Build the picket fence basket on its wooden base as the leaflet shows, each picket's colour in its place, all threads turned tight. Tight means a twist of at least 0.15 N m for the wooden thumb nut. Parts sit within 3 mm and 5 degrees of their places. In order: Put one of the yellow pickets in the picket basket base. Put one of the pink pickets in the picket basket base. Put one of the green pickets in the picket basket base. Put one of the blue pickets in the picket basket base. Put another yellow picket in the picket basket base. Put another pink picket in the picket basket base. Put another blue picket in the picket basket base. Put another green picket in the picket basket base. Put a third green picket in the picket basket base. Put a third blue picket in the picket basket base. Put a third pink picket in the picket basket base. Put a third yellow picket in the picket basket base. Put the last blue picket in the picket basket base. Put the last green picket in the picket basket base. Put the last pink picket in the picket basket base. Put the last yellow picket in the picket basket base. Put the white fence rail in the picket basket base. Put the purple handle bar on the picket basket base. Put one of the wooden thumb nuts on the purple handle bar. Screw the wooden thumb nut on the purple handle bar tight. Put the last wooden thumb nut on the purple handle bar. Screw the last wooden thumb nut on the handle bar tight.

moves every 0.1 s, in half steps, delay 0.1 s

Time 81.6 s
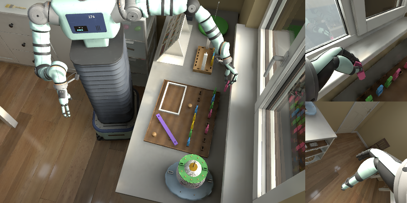C558 R392774418500600500503500400081t513490603i518589604m503590605e344774479 L606797467478585451411503545003t513468605i518453605m503453605e549714531

L483536604502488502500
L479536603502488502500
L475536602504486499500
L473532604504486499500
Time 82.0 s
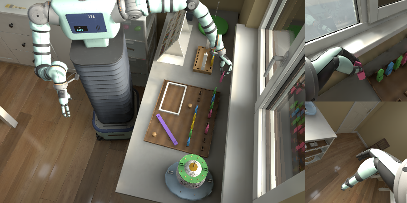C558 R392774418500600500503500400081t513490603i518589604m503590605e344774478 L604806490481585451408502539003t513468605i518453605m503453605e548714539

L472528600502488502500
L474522591502490502500
L478514580502494500500
L483508565502496500500
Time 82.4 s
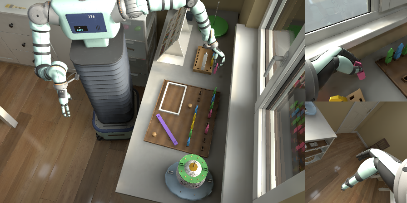C558 R392774418500600500503500400081t513490603i518589604m503590605e344774478 L598814515486586451404501528003t513468605i518453605m503453605e547714547

L487506554
L492508539
L493510526
L495506513
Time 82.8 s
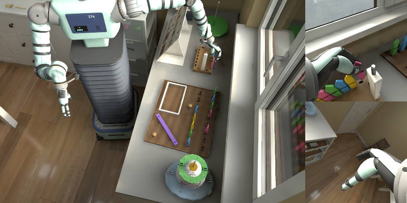C558 R392774418500600500503500400081t513490603i518589604m503590605e344774478 L596816527487586451404501527003t513468605i518453605m503453605e546716551

hold
hold
hold
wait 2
L498500502500498498500
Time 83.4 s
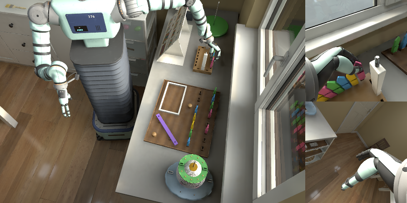C558 R392774418500600500503500400081t513490603i518589604m503590605e344774478 L596817529487586451404501527003t513468605i518453605m503453605e546717552

L497506505499498494500
L497508505499500494500
L498506500
L498506498500500498500
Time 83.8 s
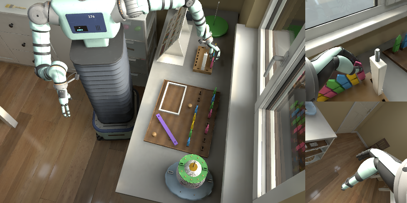C558 R392774418500600500503500400081t513490603i518589604m503590605e344774478 L596819530490587451404504526003t513468605i518453605m503453605e546719553

L498508500
L498508500
L498508500
L498508500
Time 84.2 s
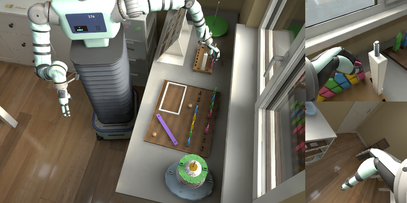C558 R392774418500600500503500400081t513490603i518589604m503590605e344774478 L596822529490587451404504526003t513468605i518453605m503453605e545721554

L498506500
L496502501
hold
L498498500
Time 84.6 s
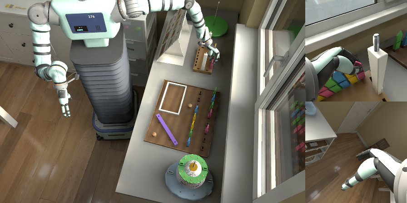C558 R392774418500600500503500400081t513490603i518589604m503590605e344774478 L596824529491587451404504526003t513468605i518453605m503453605e545723555

hold
Lt501490497i499507497
Lt500496499i499503499m500502499
L498496500t500501500i500499500m500499500
hold
Lt500501500i501498500m500498500
L498496500t500502500i500498500m500497500
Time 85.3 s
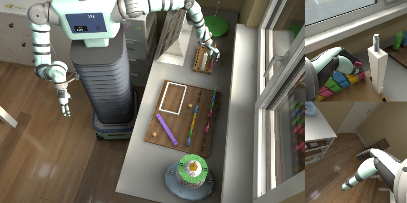C558 R392774418500600500503500400081t513490603i518589604m503590605e344774478 L596823529491587451404504526006t513470605i518452606m503452606e545723555

L498494500t500505500i500495500m500495500
L498482500t500510500i500491500m500491500
L498466500i500491500m500492500
L498452500
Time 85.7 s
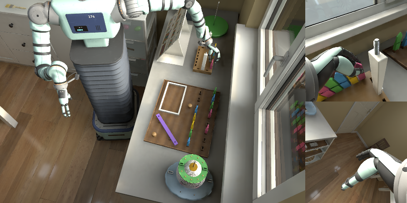C558 R392774418500600500503500400081t513490603i518589604m503590605e344774478 L596821530491587451403504526019t513476605i518445605m503445605e545722554

L500442502e508448472
L515430503506502499500
L531422502512502498500
L553430489518500496500
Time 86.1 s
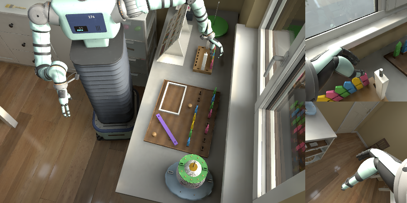C558 R392774418500600500503500400081t513490603i518589604m503590605e345775478 L597810530491588453404504526027t513480605i518441606m503441606e547710548

L572448472523500495500
L571464448525500495500
L556474425527500494500
L533478407529500492500
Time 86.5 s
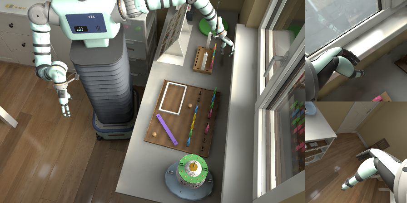C558 R392774418500600500503500400081t513490603i518589604m503590605e345775478 L613799522494595470404502527027t513480605i518441606m503441606e547703540

L513480397529500492500
L492488395529502494500
L478492396529502494500e502510491
L467498401527500492500
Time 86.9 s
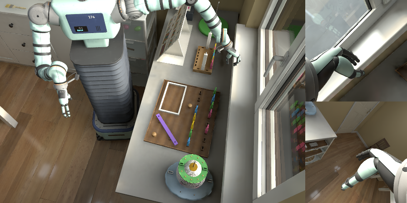C558 R392774418500600500503500400081t513490603i518589604m503590605e345775478 L615796499499600492404501529027t513480605i518441606m503441606e547700533

L460504408525500493500
L453512412522500495500
L445520416518502496500
L442528420511502496500
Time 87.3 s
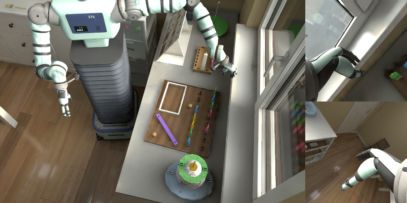C558 R392774418500600500503500400081t513490603i518589604m503590605e345775478 L608798481502600508404500528027t513480605i518441606m503441606e548709532

L440536427
L442544441
L448550456
L464546475
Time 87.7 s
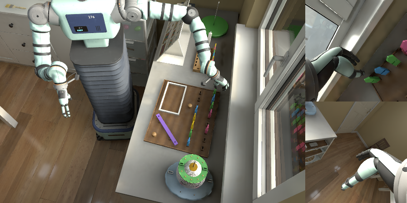C558 R392774418500600500503500400081t513490603i518589604m503590605e345775478 L594808464504599513404500529027t513480605i518441606m503441606e548724527

L479538490
L489522498
hold
hold
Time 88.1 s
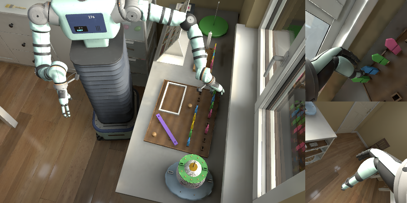C558 R392774418500600500503500400081t513490603i518589604m503590605e345775478 L590816461504599513404500529027t513480605i518441606m503441606e546733524

hold
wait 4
L499506504t500493500i499505500m500505500
L499518504i499506500m500506500
L498526502500498500500t500493500i500506500m500506500
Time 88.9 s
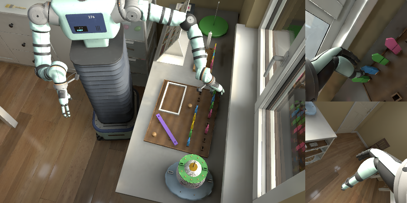C558 R392774418500600500503500400081t513490603i518589604m503590605e345775478 L590817461504599513404500529025t513479605i518442606m503442606e546734524

L498528500t500493500i500506500m500506500
L498522500t500494500i500506500m500506500
L498516502t500494500i500506500m500506500
Lt500493499i500507499m500506499
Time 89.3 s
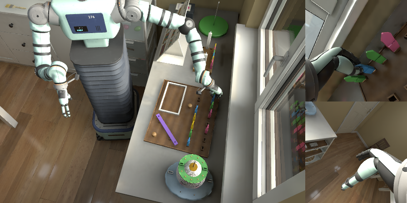C558 R392774418500600500503500400081t513490603i518589604m503590605e345775478 L590823461504599513404500528008t513470605i518449606m503450606e545739522

L497500503t500498499
Lt500493498i500504499m501502499
Lt501488496i500505498m501502499
Lt501485494i499507497m501503498
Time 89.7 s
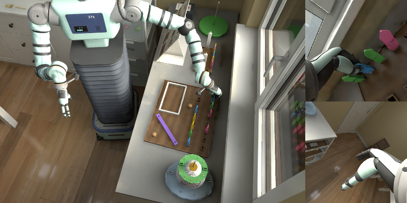C558 R392774418500600500503500400081t513490603i518589604m503590605e345775478 L590824461504599513404500528004t513470605i518453606m503454606e544740522

Lt501486495
hold
Lt501488496
L498482502
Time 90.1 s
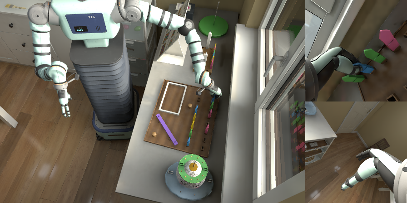C558 R392774418500600500503500400081t513490603i518589604m503590605e345775478 L590824461504599513404500528002t513468605i517453606m504453605e544740522

L498468502
L498458500
L498448500500498502500
L498436502500492502500
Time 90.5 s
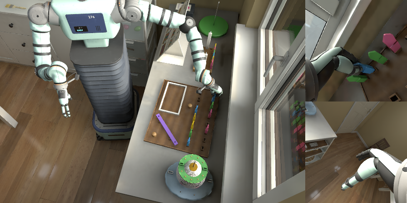C558 R392774418500600500503500400081t513490603i518589604m503590605e345775478 L590820461504599513404500529003t513468605i517453606m504453605e546736523

L503422505502486502500
L510410510503482503500
L518402519505480505500
L533412538508476507500
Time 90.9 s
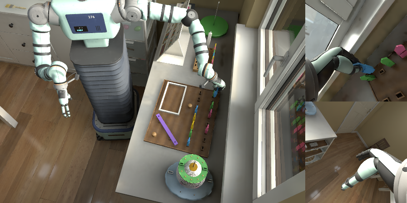C558 R392774418500600500503500400081t513490603i518589604m503590605e345775478 L592803462501599514402499519003t513468605i517453606m504453605e548725525

L547428559508474509500
L555450576510474508500
L557466586511472506500
L554476591511470506500
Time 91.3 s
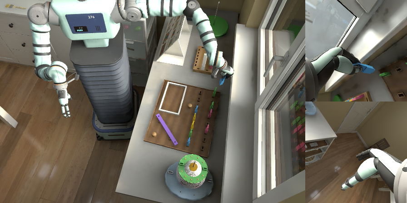C558 R392774418500600500503500400081t513490603i518589604m503590605e345775478 L601788474493598520400492501003t513468605i517453606m504453605e549712527

L550482592511470504500
L549486594511470502500
L545488597511468502500
L540488600510466500500
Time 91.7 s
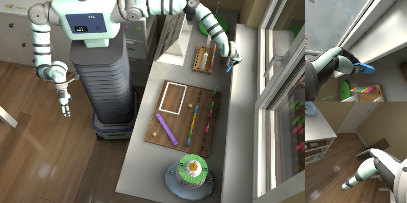C558 R392774418500600500503500400081t513490603i518589604m503590605e345775478 L613785494484596525403490477003t513468605i517453606m504453605e549711528

L536490601509466496500
L530494604507466494500
L525494607505466493500
L519496606504466491500
